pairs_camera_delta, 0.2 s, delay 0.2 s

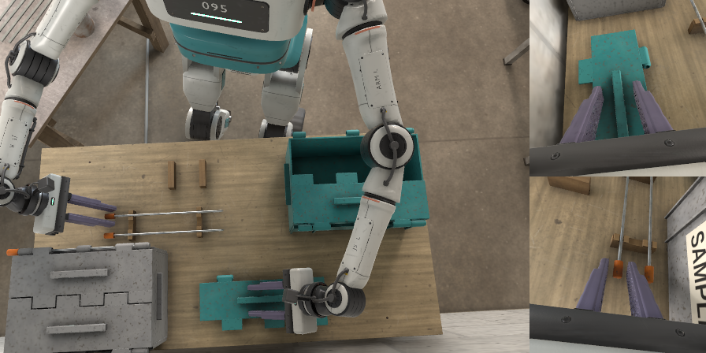R -389 99 1052, 64 25 72, 4 93 -36, 28. L -23 289 984, -68 21 70, -5 -97 24, 46. Base. Camera 1074, 0 -24 -97

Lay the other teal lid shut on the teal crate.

R: position x=+0 y=+0 z=+0 grip=-28 | L: position x=+0 y=+0 z=+0 grip=-43
